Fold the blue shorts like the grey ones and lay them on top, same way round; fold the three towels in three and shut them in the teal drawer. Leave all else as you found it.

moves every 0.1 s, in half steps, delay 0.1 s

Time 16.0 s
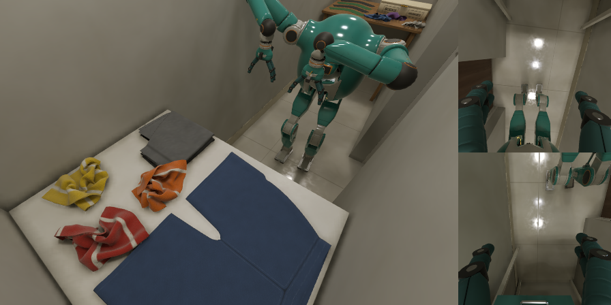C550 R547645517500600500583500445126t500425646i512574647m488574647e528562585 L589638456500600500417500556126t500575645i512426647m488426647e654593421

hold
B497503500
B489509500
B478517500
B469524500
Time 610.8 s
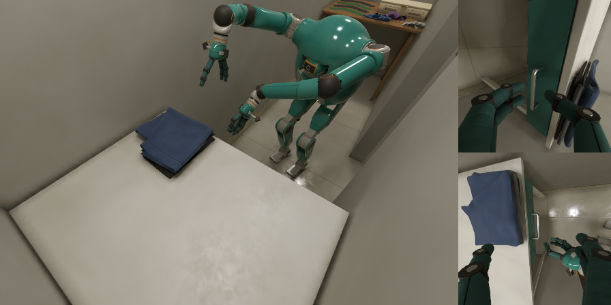C550 R484617454484596478559527576126t500425646i512573646m488574646e519580533 L505677438439560449463421451031t500524645i512477647m488477647e596610430

hold
L507484507503498495500t500504500i500496500m500496500
L514468515506498492500t500513500i500487500m500487500
L520458516508498491500t500520500i500480500m500480500
L523456516510498490500t500525500i500475500m500475500
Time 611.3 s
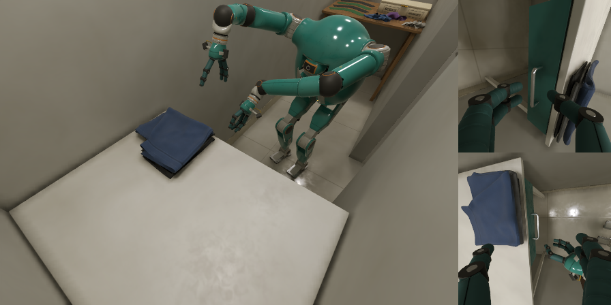C550 R484617454484596478559527576126t500425646i512573646m488574646e519580533 L508671441443565450460425448052t500535646i512466647m488466647e597605428

L522452517510498490500t500527500i500473500m500473500
L523450516508496488500t500527500i500474500m500472500e505456496
L523448516509496487500t500523499i500480500
L523446513511496488500t500515499i500487500m500487499
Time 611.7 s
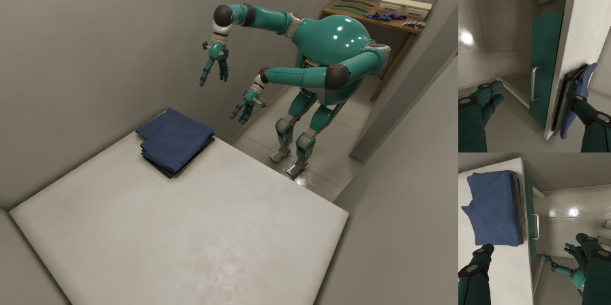C550 R484617454484596478559527576126t500425646i512573646m488574646e519580533 L513660445450573454455432442117t500568646i512435647m488434648e599596427

L525446510512498486500t500506500i500491499m500492499
L526444508512498486500t500502500
L526444508512496486500
L526442508510496485500
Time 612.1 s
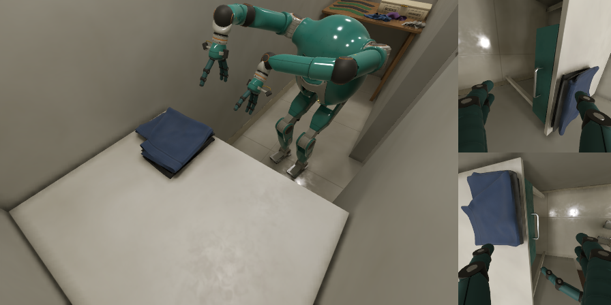C550 R484617454484596478559527576126t500425646i512573646m488574646e519580533 L519648447458581460450442435126t500575646i512426647m488426647e602588425

L525442505510498485500
L525444503510498485500
L526446501510496485500e512464501
L525448503509496487500
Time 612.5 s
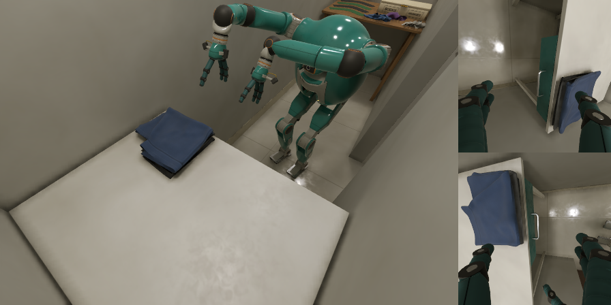C550 R484617454484596478559527576126t500425646i512573646m488574646e519580533 L525636448468588465446453430126t500575645i512426646m488426647e605581424

L524450500509498487500
L523454499510498490500
L519456496508498488500
L517462497507498490500
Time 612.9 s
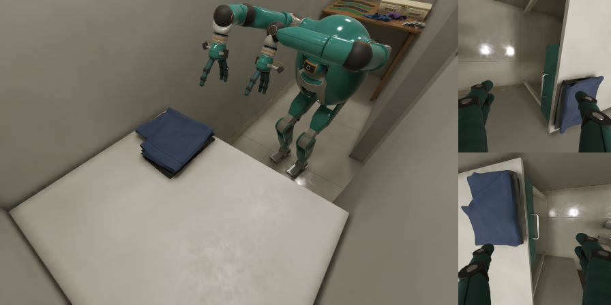C550 R484617454484596478559527576126t500425646i512573646m488574646e519580533 L530626447477593471443463426126t500575645i512426646m488426647e607576424

L511478498
L503494499501500498500
hold
hold
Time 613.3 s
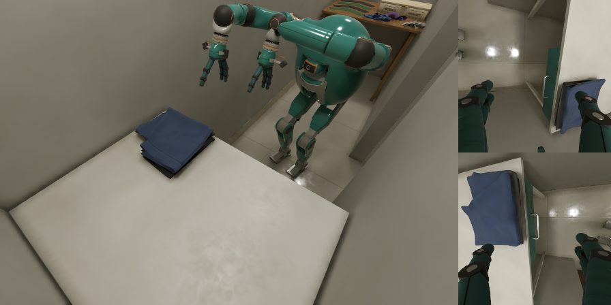C550 R484617454484596478559527576126t500425646i512573646m488574646e519580533 L532623447479594473443466425126t500575645i512426646m488426647e607575424

hold
hold
hold
hold
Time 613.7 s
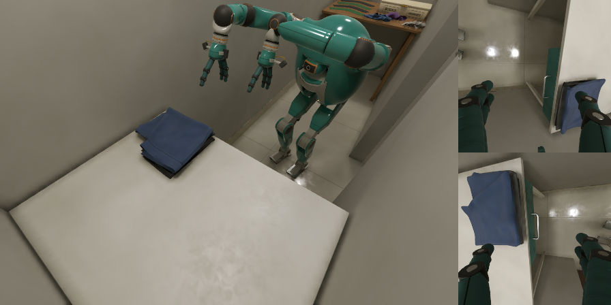C550 R484617454484596478559527576126t500425646i512573646m488574646e519580533 L532623447479594473443466425126t500575645i512426646m488426647e607575424

hold
hold
hold
hold
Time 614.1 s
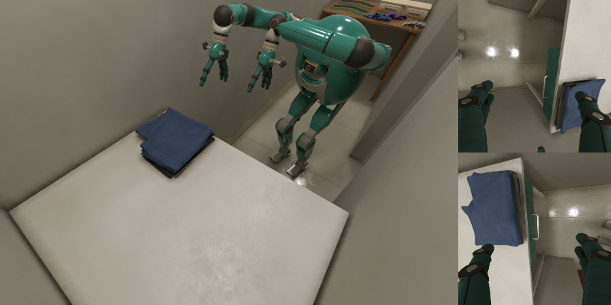C550 R484617454484596478559527576126t500425646i512573646m488574646e519580533 L532623447479594472443466425126t500575645i512426646m488426647e607575424

done
